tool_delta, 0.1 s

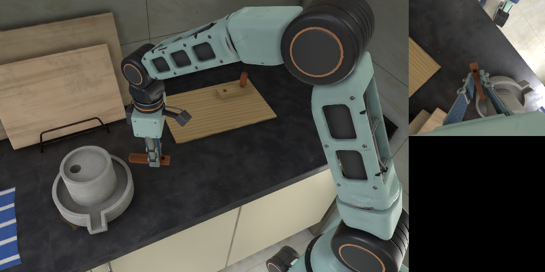R -99 660 519, 0 100 0, -6 0 -100, 17. Base. Camera 771, 3 74 67, 100 -4 0

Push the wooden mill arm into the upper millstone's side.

R490517496499500478491 B500500500
